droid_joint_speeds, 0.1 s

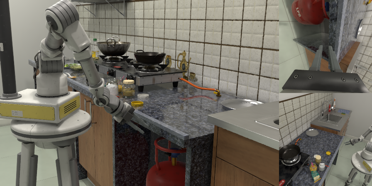R joints 146 55 36 140 -44 -28 58, 40 -403 821, 50 -57 -65, 38 -53 76, 20. Torso joints 279. Camera -1201 -684 1276, 95 23 -23, 24 -97 1

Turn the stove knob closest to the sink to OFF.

[0.00, 0.00, 0.00, 0.00, 0.00, 0.00, 0.00, 0.75, 0.084]
